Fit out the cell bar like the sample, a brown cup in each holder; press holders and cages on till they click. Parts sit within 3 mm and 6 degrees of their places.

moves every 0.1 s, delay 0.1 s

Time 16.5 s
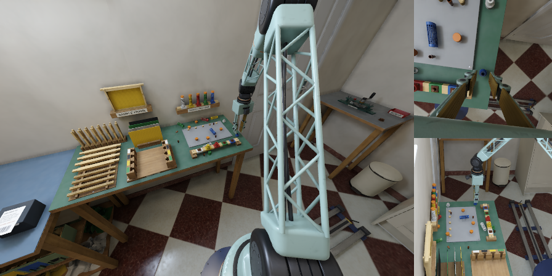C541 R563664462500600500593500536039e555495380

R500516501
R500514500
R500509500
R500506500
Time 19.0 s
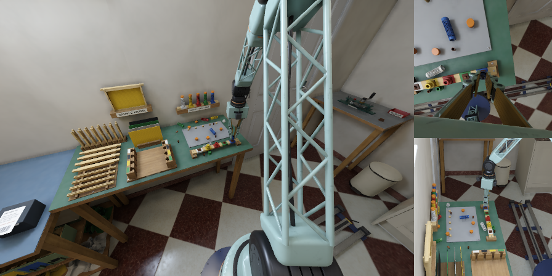C541 R548658437501600500600499502017e546480365

R500501500
hold
hold
R500503500
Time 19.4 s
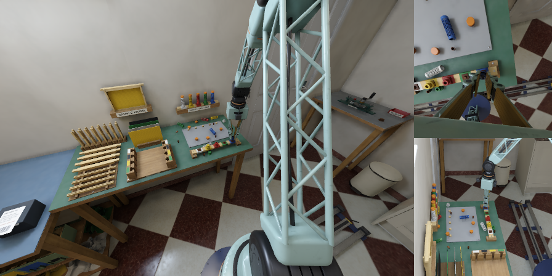C541 R548659437500600500600500502017e546480365

R500506501
R500508501
R500508500
R500510500
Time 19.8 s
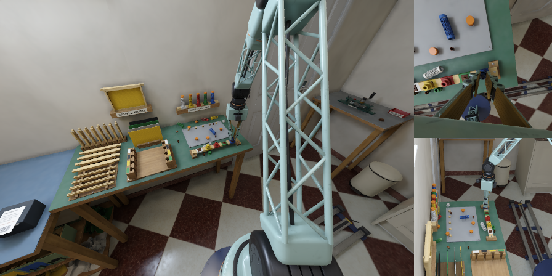C541 R548661438500600500600500502017e546481367

R500514500
R500516500
R500518500
R500515500
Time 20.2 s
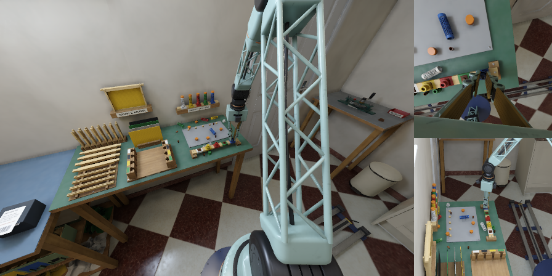C541 R548662438500600500600500502017e546483369

R500513500
R500507500
R500500500
R500498500
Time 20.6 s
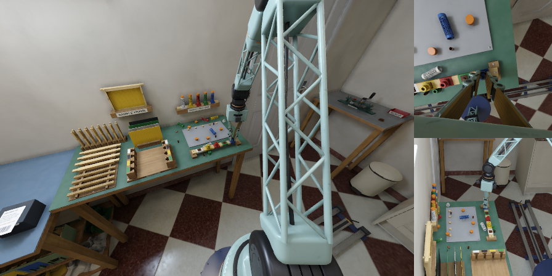C541 R548662437500600500600500502017e546482368

hold
hold
R500498500500500500510
hold
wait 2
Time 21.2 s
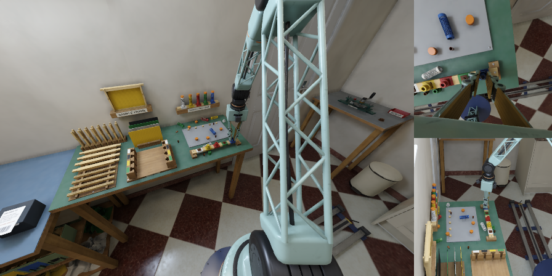C541 R548662438500600500600500502027e546482367

R498495499
R496485496
R485481488500496500500
R468487477500489500500
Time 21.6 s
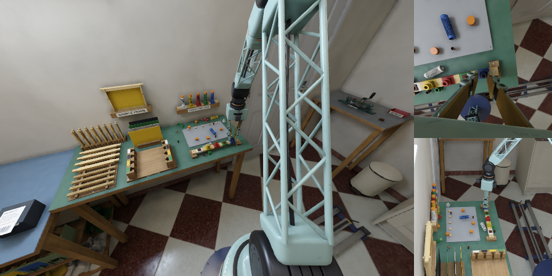C541 R547659437500600500600500502027e545480365

R454496469500484499505
R449500464499480499500
R449503464499478500500
R451505465499478501500
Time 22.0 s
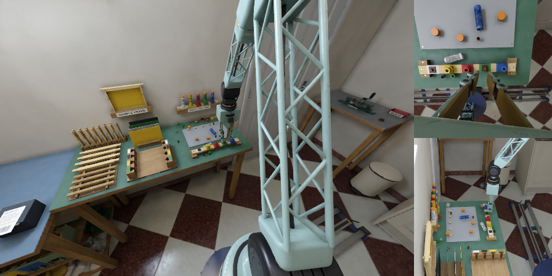C541 R527656423502600501596498528032e531473355

R457509469498481502500
R466513476498487502500
R478516485498493502500
R488516491499497501500
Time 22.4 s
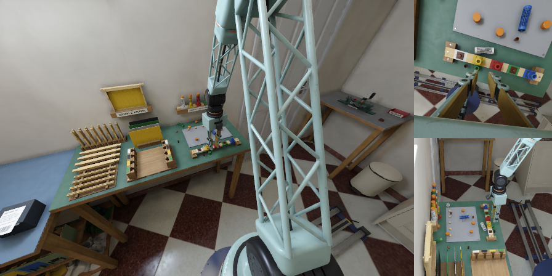C541 R510660411502600501586498550032e521473354

R495513496499499501500
hold
hold
hold
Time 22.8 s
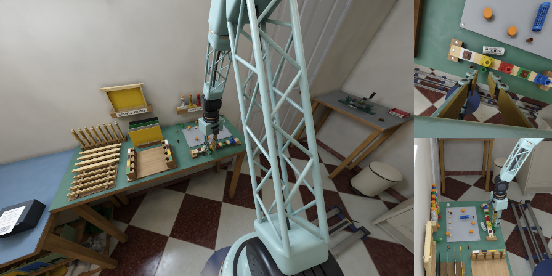C541 R508664409501600500586499552032e520475356

R500501501
hold
hold
hold
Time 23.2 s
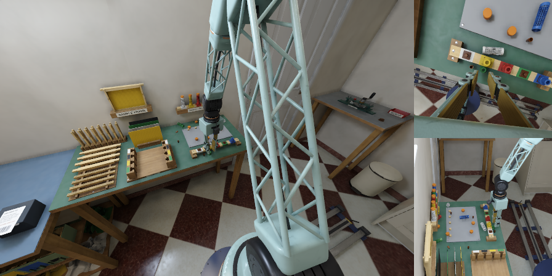C541 R508664410501600500586499552032e520475356

hold
R500507500
R500513500
R500516501
R500513500
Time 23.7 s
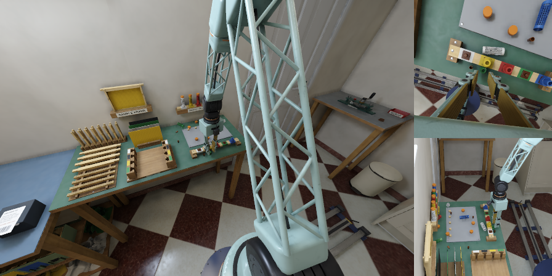C541 R508668410501600500586499552032e519478360

R500509500
R500506500
R500503500
hold
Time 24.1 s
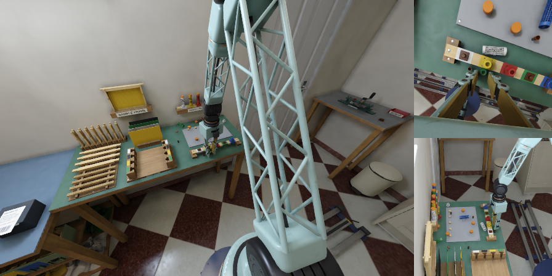C541 R508671410501600500586499552032e519480362

hold
R500500500500500500476
hold
hold
hold
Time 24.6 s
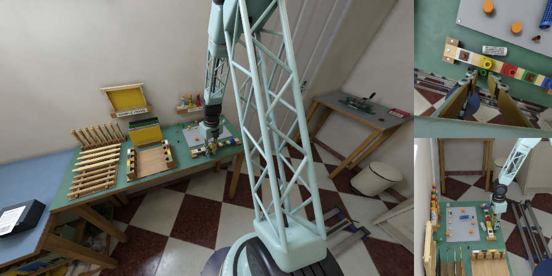C541 R508672410501600500586499552027e519480362

hold
hold
hold
hold
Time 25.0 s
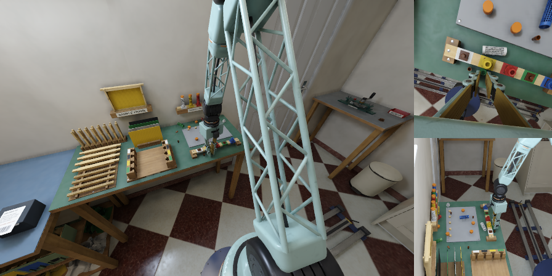C541 R508672410501600500586499552017e519480362

R502498496
R506492489
R511481491500503500500
R516467501500507500500
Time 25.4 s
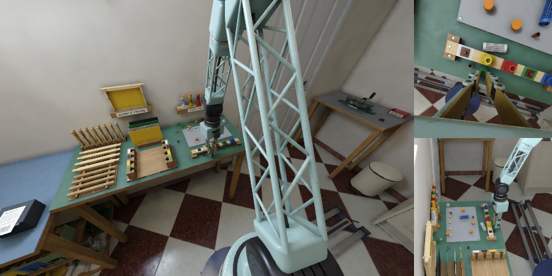C541 R509669407501600501586499551017e519478360

R523463514499511500500
R530467526499514500500
R534479534499515500500
R534490536499515499500
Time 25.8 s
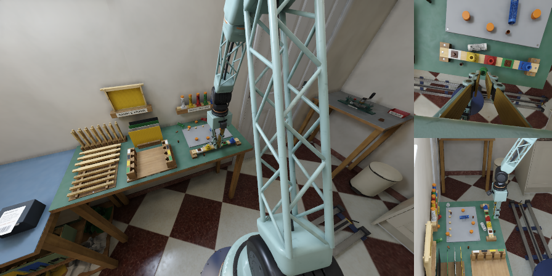C541 R522654416499600500594501533017e531471353

R531500532500512499500
R525507526501509499500
R518510517502505499500
R509513510
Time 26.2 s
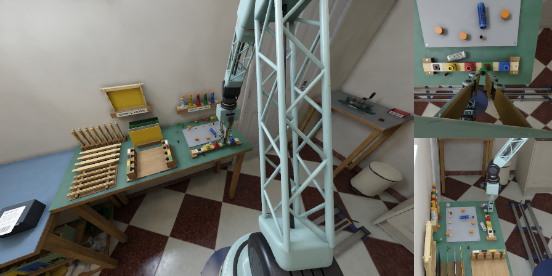C541 R532655426499600499598502520017e537474358

R503510503
hold
R500501500
hold
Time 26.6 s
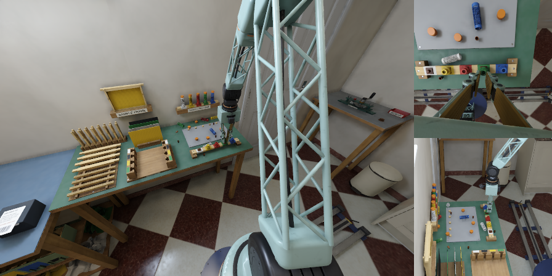C541 R533658428500600500598500520017e537477361

hold
R500503500500501500500
R500506501
R500509501
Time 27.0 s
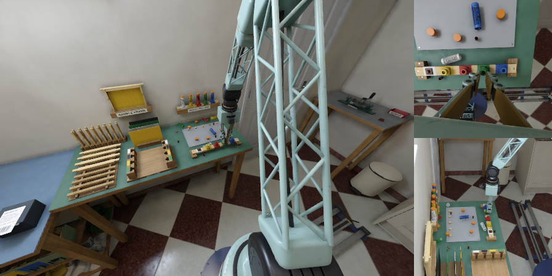C541 R533659428500600500598500519017e537477361

R500509500
R500510500
R500514500
R500515500
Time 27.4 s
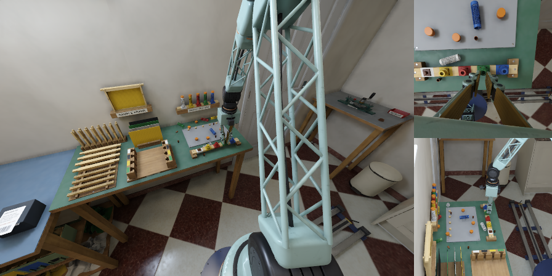C541 R533662428500600501598500519017e537478363

R500515500
hold
R500514500
R500507500
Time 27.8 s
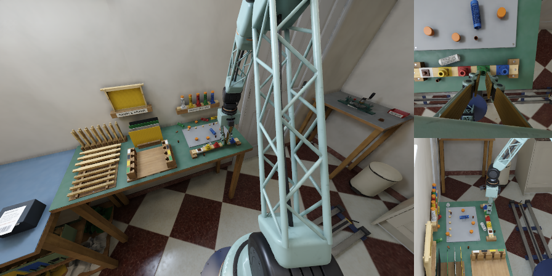C541 R533663429500600502598500519017e537479364

R500500500
R500499500
R500498500
hold
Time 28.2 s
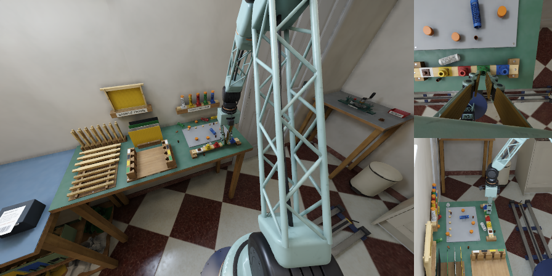C541 R533662428500600500598500519017e537479364

hold
R500499500500500500510
hold
hold
R500499500
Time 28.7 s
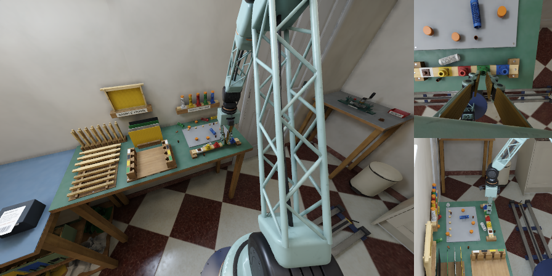C541 R533662428500600500598500519028e537479363

R500495502
R501486505
R502484517500497500500
R503489535500493500500
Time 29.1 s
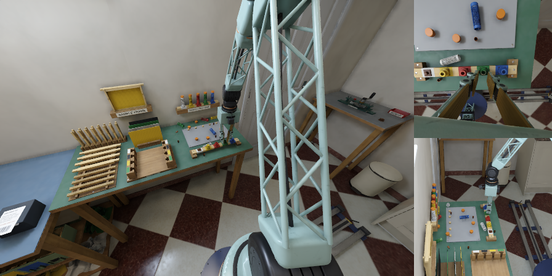C541 R534658430500600500598500520027e538477362

R504498551500487500512
R504502557500480500500
R505503560500475500500
R505504561501474500500
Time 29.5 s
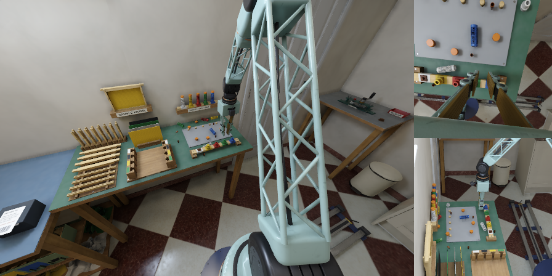C541 R536656451500600499591501542033e539488373

R505504560502474500500
R505504560503474500500
R505504560503474500500
R505505560503474500500
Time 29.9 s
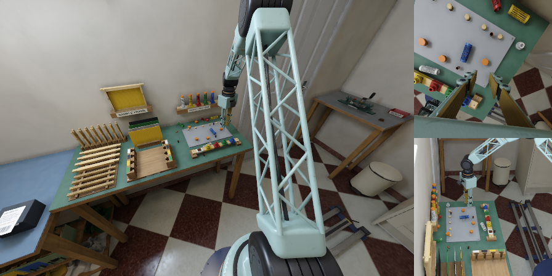C541 R538657477500600498568502573039e541503387

R505505559503476500500
R504506555503478500500
R503507548503483500500
R503510539503490500500
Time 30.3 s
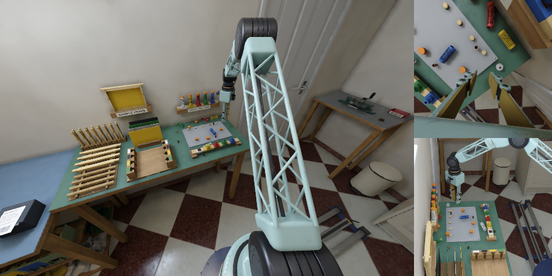C541 R540659498500600497542502591039e542517397

R502512528503495500500
R501513517
R500511509
hold
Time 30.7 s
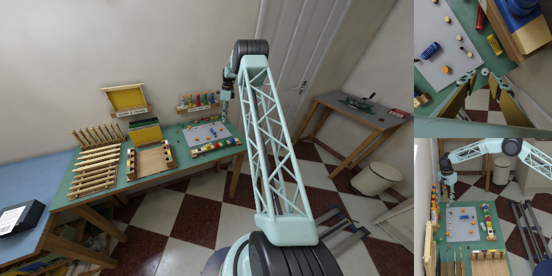C541 R541663511500600498533502595039e542531404

hold
hold
hold
R499507501501500500493
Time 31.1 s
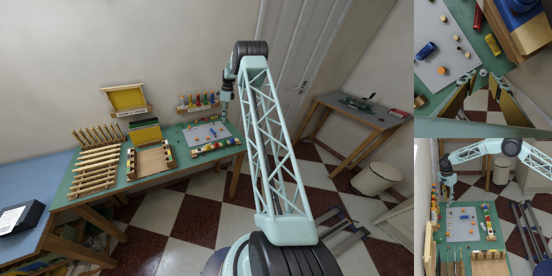C541 R541664512500600500533500594039e542531404

R499512502
R499515501
R500513500
R500510500
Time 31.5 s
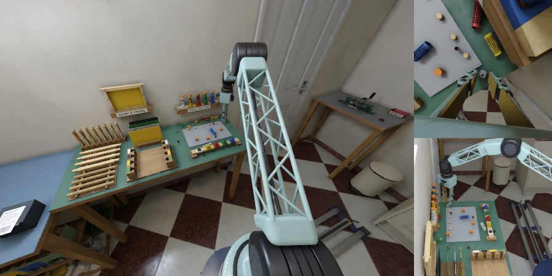C541 R541669512500600500533500594032e542533406

R500507501500500500476
hold
hold
hold
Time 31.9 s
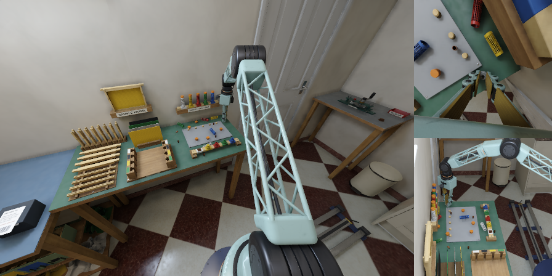C541 R541672512500600500533500594018e542535406

R499498499
R497490495
R494481487
R485480470500503500500
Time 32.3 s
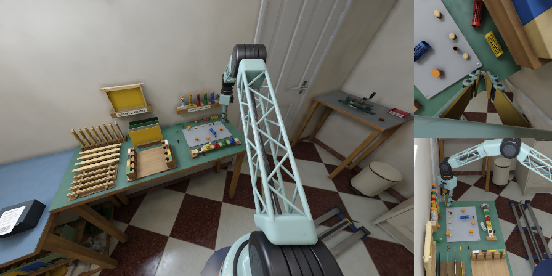C541 R540670511500600500533500594017e542533405

R476486455499507500500
R471489445499512499500
R470490443498515500500
R469492442497517500500
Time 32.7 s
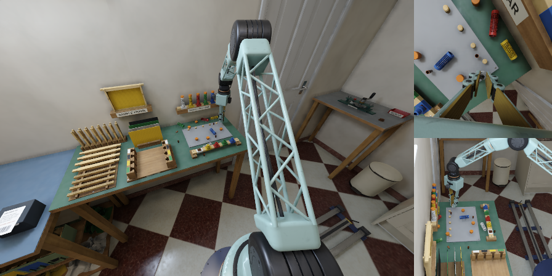C541 R531664494500600503542497591017e536513394

R470493442496518501500
R470493442497518501500
R470493441497518501500
R469493441497518500500
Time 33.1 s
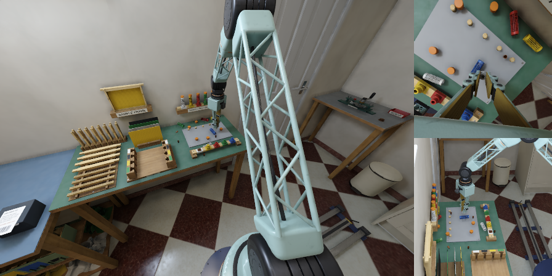C541 R518660470500600503565497576017e528496380

R469493442497518500500
R469493443497518501500
R469494443497518501500
R470494444496517501500
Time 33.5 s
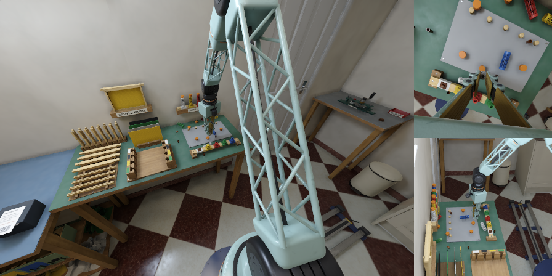C541 R504657445501600503583497556017e520483366

R472495447497514501500
R476499454497509501500
R480503463497505501500
R486508476497503501500
